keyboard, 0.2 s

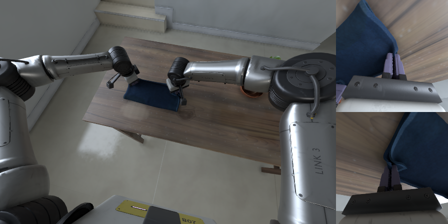R 46 537 332, 2 99 14, -92 7 -38, 4. L -183 537 385, 3 99 13, -53 -9 84, 4. Base. Camera 568, 0 93 36, 100 0 0

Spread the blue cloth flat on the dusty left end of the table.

R> a1 x4 L> f1 x4
